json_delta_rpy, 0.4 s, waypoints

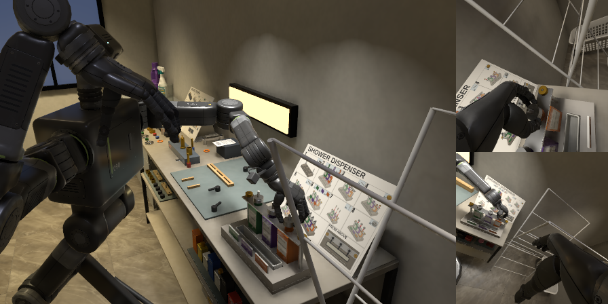R 322 -344 548, 0 0 -100, 89 45 0, 96, tips 15 -12 123, 21 106 124, 4 106 125, -13 107 122, -28 104 102. L 573 28 170, 0 1 -100, -99 14 0, 28, tips 16 -26 124, 24 -68 125, 6 -69 125, -10 -40 58, -21 -40 52. Base. Camera 596 -845 736, -21 90 -37, 98 22 -2

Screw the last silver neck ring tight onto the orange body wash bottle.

{"right": {"position": {"x": 0.0, "y": -0.6, "z": -0.2}, "rotation": {"roll": -0.1, "pitch": 0.0, "yaw": 0.0}, "thumb": {"thumb_x": 0.0, "thumb_y": 0.1, "thumb_z": 0.0}}, "left": {"position": {"x": 0.7, "y": 0.3, "z": -0.2}, "rotation": {"roll": -0.5, "pitch": 0.1, "yaw": -38.2}, "grip": 0.14, "thumb": {"thumb_x": 0.6, "thumb_y": -20.4, "thumb_z": -6.3}, "index": {"index_x": -1.2, "index_y": 8.9, "index_z": -1.8}, "middle": {"middle_x": 0.0, "middle_y": 10.5, "middle_z": -3.8}, "ring": {"ring_x": -1.0, "ring_y": -1.2, "ring_z": -1.2}, "little": {"little_x": 0.3, "little_y": -0.3, "little_z": -0.4}}}
